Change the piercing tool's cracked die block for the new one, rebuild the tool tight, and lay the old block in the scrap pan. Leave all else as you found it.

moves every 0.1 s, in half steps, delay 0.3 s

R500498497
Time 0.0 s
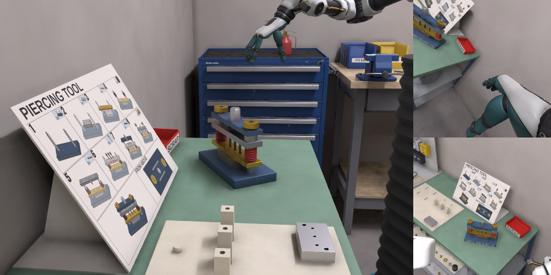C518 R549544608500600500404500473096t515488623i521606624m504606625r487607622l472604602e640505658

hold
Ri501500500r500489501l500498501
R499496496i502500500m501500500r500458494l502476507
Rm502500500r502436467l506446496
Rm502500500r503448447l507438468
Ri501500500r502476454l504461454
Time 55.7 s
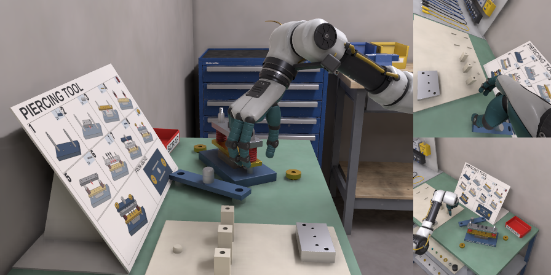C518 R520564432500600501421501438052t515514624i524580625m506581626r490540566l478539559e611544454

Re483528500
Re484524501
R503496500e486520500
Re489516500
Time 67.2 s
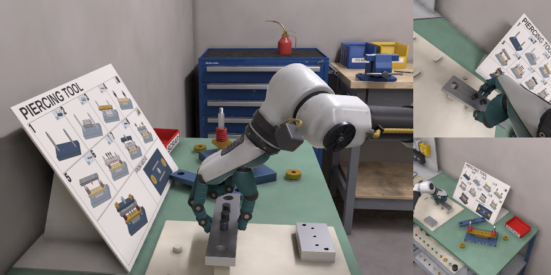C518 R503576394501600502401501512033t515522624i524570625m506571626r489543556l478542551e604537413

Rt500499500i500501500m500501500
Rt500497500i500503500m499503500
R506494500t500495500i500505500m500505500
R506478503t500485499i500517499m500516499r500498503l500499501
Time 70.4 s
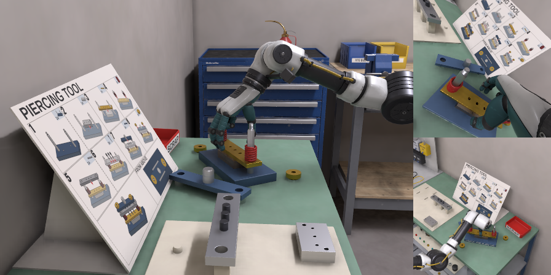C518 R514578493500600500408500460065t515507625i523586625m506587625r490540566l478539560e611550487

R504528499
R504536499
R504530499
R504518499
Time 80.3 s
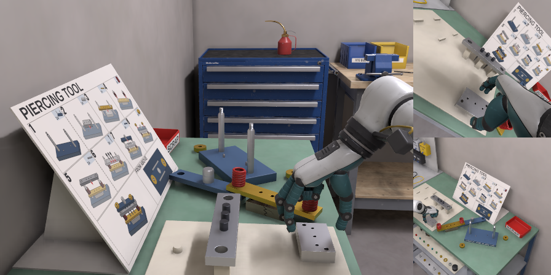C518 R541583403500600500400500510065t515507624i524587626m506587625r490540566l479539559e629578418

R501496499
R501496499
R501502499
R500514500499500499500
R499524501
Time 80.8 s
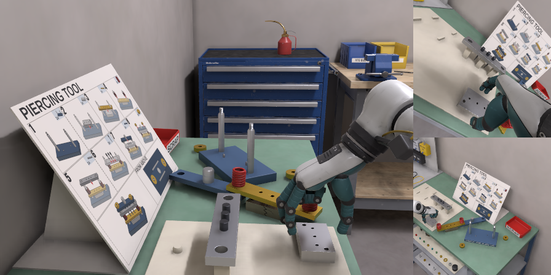C518 R541584403500600500401500511065t515507624i524587626m506587625r490540566l479539559e630579416

R501526501
R503518500
hold
hold
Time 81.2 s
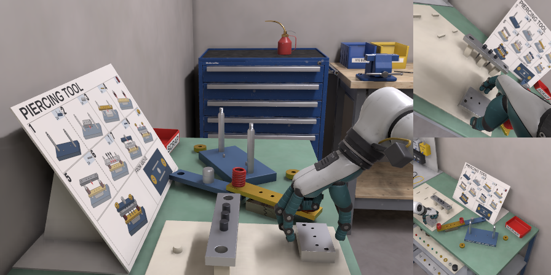C518 R541587403500600500401501511065t515507624i524587626m506587625r490540566l479539559e631579417

hold
Rt500506501i500495500m500495501
hold
Rt500505500
Rt500503500i500495500m501495500
Rt500503500i500495500m501494500
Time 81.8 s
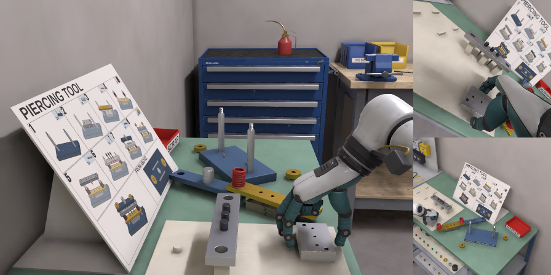C518 R541589403500600500401500511063t515507624i524586626m506586625r490540566l479539559e632581418

Rt500504500i500495500
Ri500499500m500498500
Rt500505499i500497499m499496498
Rt501519497i499490499m499490497r500501498l500500498
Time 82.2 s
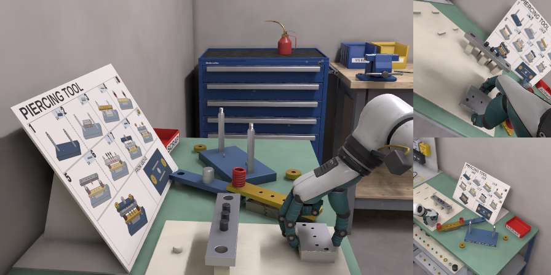C518 R541589403500600500401500511051t515513625i524579626m507579626r490540566l479539559e632581418

Rt502532492i498484497m499484495r500500497
Rt503535491i498482497m500482495l500500497
Rt503536490i499481496m500481494r500500497
Rr500500497l501500498
Rl501501498
R503484497i498481496r500500497l500501498
R501468499
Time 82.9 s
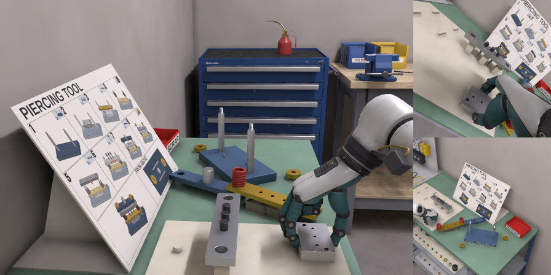C518 R541589403500600500401500510046t515516624i523577625m507577625r490540563l479540557e632581418

R497436506r500500497l500500498
R491410517
R478404541500496500500t503536489r499501498l500501498
R467420563500492500500
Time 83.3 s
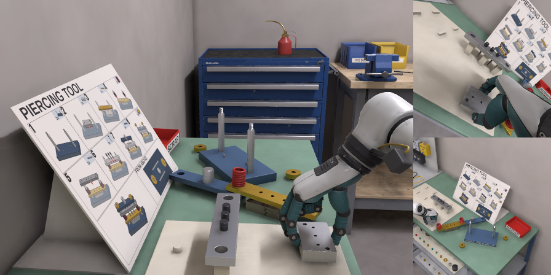C518 R541588403501600500401501510046t515516625i524576625m507577625r491540560l479540554e631580418

R456450583500488500500
R450476592500484500500r500501499l500501499
R447488594500484500500
R448488593501486501500
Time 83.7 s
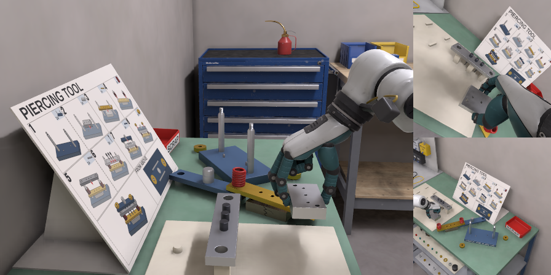C518 R536572411501600500400501508046t515516625i524576625m507577625r490541557l478541552e620573423

R450490594501486501500m499481495r500502499
R451492593499486501500
R450492594499486501500
R448490593501486501500
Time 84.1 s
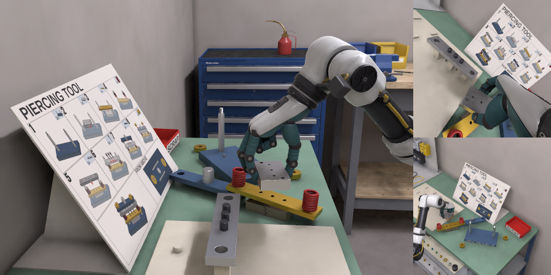C518 R524570431501600500400501497046t515516624i524576625m507577625r490542556l478542551e611568442

R448490593501486501500
R450490592499486501500
R457492585500488503500
R464494575501488501500
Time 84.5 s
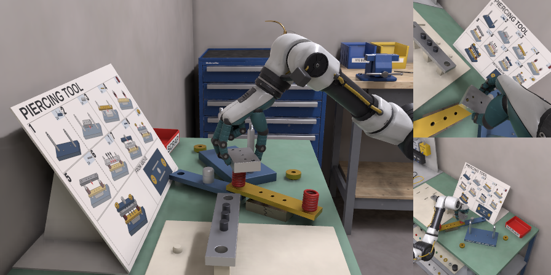C518 R513570451502600500401502486046t515516624i524576625m507577626r490543556l478542551e606559457

R473498569501488501500
R490504569501488501500
R504512572501486501500
R521520567501488501500
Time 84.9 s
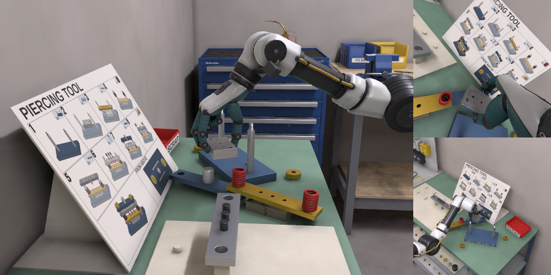C518 R503570469502600500403502476046t515516624i524576625m507577626r490543556l478542551e600545463

R539522551500490503500
R552528539500492500500
R555524533500492500500
R552522527500492500500
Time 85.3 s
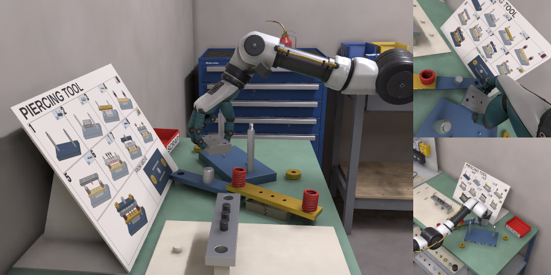C518 R501574484502600500405502468046t515516624i524576625m507577626r490543556l478542551e598534468

R542516517
R523502506
hold
hold
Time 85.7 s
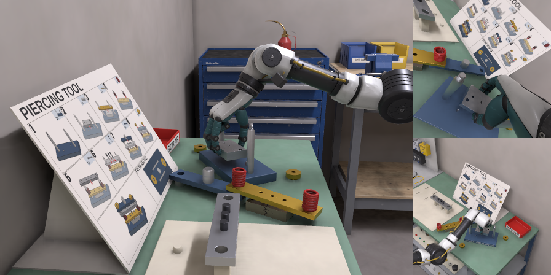C518 R511581492501600501408502462046t515516624i524576625m507577626r490543556l478542551e608549482

R504492499
R507496499501500501500
R509502497503498503500
R507508496
